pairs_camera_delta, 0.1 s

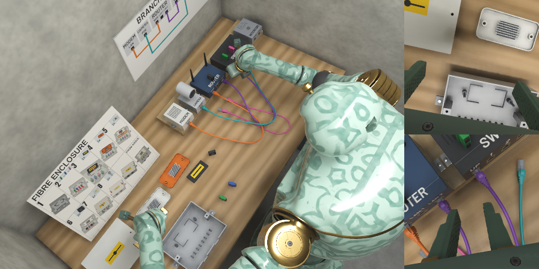R 142 -256 1452, -10 8 99, 87 -48 13, 30. L -166 310 1154, -10 29 95, 58 -76 30, 110. Base. Camera 1303, -11 -44 -89

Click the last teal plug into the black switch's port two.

R: position x=+33 y=-39 z=+15 rotation rx=+1.2 ry=+3.4 rz=+6.0 | L: position x=+0 y=+0 z=+0 | base forward=+0 left=+0 turn_left=+0.0
